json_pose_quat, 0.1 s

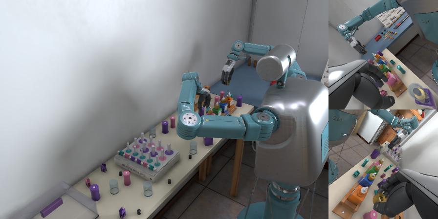R 510 -269 984, 0 1 -100, 10 99 1, 19, tips 15 29 124, 24 63 125, 6 63 125. L 457 106 998, 0 0 -100, -1 100 0, 36, tips 15 -21 124, 24 -72 126, 6 -72 125. Base. Camera -222 1298 1784, 53 -68 -50, -79 -61 -2
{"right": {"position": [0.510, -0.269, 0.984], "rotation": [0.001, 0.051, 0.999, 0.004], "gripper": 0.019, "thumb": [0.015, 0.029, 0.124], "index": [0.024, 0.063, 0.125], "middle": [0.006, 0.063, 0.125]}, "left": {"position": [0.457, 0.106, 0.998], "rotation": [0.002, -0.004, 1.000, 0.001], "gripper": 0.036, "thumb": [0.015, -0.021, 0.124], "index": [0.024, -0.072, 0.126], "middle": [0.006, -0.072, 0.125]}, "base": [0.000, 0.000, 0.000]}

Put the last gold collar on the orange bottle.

{"right": {"position": [0.505, -0.264, 0.983], "rotation": [0.001, -0.088, 0.996, -0.001], "gripper": 0.004, "thumb": [0.017, 0.052, 0.117], "index": [0.022, 0.051, 0.121], "middle": [0.006, 0.052, 0.121]}}
